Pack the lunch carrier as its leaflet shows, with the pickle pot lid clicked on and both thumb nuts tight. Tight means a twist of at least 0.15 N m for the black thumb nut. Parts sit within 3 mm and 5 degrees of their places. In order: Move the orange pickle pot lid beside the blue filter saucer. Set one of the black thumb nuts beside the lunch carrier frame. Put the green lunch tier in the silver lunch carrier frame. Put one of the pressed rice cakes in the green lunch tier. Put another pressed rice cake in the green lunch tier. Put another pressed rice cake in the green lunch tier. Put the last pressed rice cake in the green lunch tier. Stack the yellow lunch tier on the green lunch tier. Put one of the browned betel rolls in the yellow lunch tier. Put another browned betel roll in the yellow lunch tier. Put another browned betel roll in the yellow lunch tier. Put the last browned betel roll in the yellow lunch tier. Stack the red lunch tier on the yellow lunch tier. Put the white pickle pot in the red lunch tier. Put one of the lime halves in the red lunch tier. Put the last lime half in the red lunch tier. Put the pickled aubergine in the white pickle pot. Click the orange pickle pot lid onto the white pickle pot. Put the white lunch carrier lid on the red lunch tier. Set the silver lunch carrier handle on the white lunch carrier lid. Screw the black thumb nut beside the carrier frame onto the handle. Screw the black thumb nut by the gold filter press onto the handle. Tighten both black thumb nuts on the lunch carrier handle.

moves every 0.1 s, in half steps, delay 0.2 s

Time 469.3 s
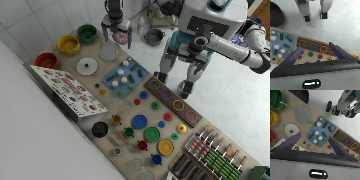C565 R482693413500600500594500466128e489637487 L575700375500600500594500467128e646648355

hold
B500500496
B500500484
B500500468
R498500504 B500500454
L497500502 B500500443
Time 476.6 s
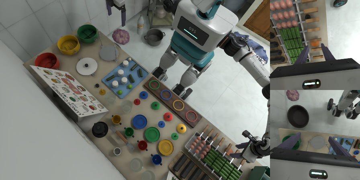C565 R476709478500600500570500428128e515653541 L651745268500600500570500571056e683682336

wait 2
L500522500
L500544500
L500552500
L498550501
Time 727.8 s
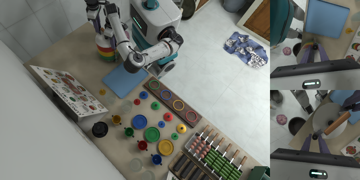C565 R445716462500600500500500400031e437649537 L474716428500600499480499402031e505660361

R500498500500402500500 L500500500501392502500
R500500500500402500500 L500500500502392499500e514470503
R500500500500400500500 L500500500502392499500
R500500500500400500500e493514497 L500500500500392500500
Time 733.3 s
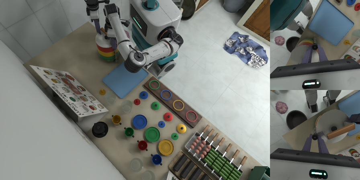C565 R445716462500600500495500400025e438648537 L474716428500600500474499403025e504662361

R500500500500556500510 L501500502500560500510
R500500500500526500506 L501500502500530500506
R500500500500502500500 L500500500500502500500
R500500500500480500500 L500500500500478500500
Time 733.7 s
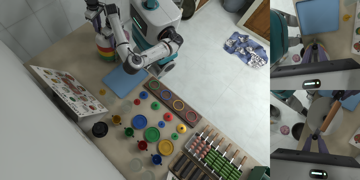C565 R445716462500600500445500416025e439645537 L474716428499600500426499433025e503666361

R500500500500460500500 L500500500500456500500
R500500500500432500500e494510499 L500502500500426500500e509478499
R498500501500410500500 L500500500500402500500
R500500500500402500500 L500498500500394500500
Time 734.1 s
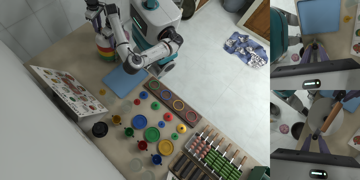C565 R445716462500600500465500406031e438647537 L474716428500600500444500417031e504663361

R500500500500402500500 L500500500502392499500e513470501
R500500500500402500500 L500500500502392499500
R500500500501402502500e493512497 L502500499500392500500
R500500500501400502500 L500500500500392500500
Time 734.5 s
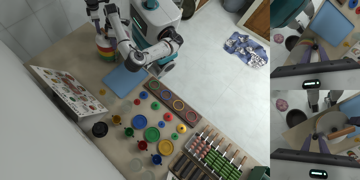C565 R445716462500600500537499407031e436652537 L474716428500600500521500402031e506657361

R500500500500400500500 L500500500501392502500
R498502501502402499500e492518498 L500500500501392502500e515468505
R498500501500402500500 L500500500500394500500
R502498499500400500500 L500498500500394500500
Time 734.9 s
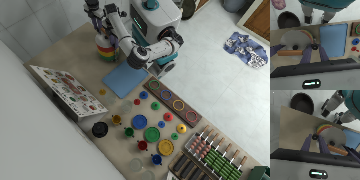C565 R445716462500600500591500459031e434655536 L474716428500600500586500450031e509650362

R502500499500400500500e494514494 L500500500500392500500e515468509
R500502500500402500500 L500500500501392502500
R500500500500402500500 L500500500501392502500
R500500500500400500500e495514496 L500500500500392500500e519464514
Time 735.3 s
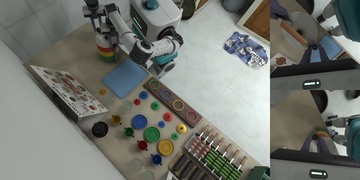C565 R445716462500600500594500533031e432659535 L474716428500600499596500529031e512643364

R500500500498400501500 L500500500500392500500
R500500500498402501500 L500498500500392500500
R500500500500402500500e495512496 L500500500500392500500e520464520
R499500498501400502500 L500500500501392502500
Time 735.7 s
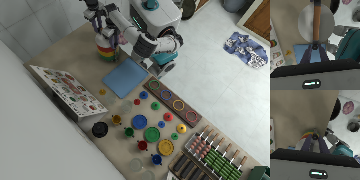C565 R445716462500600500546500589031e431663535 L474716428500600500543500590031e516636368

R500500500500400500500 L501500502501394502500
R501500502500402500500 L500500500500394500500e521462532
R500502500500402500500 L500500500500392500500
R500500500500400500500e497510495 L500498500500392500500
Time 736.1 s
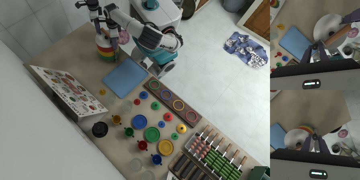C565 R445716462500600500471500596031e430666533 L474716428500600500463500593031e521628374

R500500500500404500469 L500500500500396500469
R500500500500422500500 L500500500500416500500
R500500500500444500500 L500500500500440500500
R500500500500470500500 L500500500500468500500
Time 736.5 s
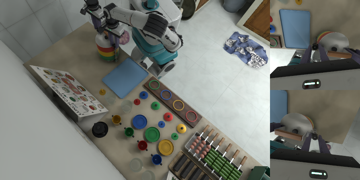C565 R445716462500600500415500552031e429669532 L474716428500600500408500538031e526621381

L500500500500490500500
hold
hold
hold
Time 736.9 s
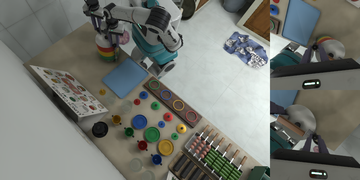C565 R445716462500600500406500535025e429670532 L474716428500600500402500518031e526620383

hold
hold
R500500500500522500500 L500500500500524500500
R500500500500546500500e503488505 L500500500500550500500
R500500500500570500500 L500500500500576500500
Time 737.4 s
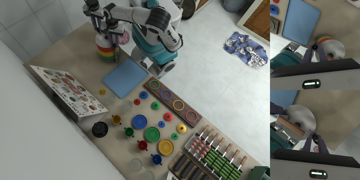C565 R445716462500600500407500537025e429670532 L474716428500600500402500521025e526620382

R500500500500590500500 L500500500500598500500
R500500500500598500500 L500500500500606500500e480532465
R500500500500598500500 L500500500500606500500
R500500500500598500500e506480506 L500500500500608500500
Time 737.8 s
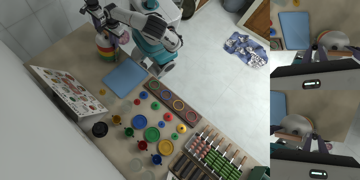C565 R445716462500600500443500582025e430667533 L474716428500600500434500575025e522626375

R500500500500600500500 L500500500499608498500
R500500500500600500500 L498500501499608498500
R500500500500598500500e506484506 L498500501502608499500
R500500500500598500500 L498500501502608499500e483534482
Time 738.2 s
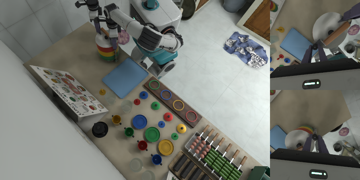C565 R445716462500600500516500599025e431663534 L474716428500600499510501600025e517635368

R500500500500600500500 L499500503500606500500
R500500500500600500500 L499500503500606500500
R500500500500600500500e508480504 L499500503502608499500
R500500500500598500500 L499500503502608499500
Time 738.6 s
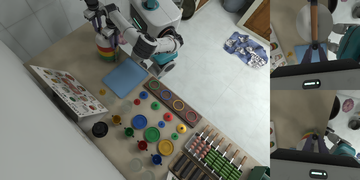C565 R445716462500600500579500561025e432660535 L474716428500600499580501560025e513643364

R500500500500598500500 L499500503500608500500e486530490
R500500500500600500500 L501500502500608500500
R500500500500600500500e508480502 L501500502502608499500
R500500500500598500500 L501500502502608499500
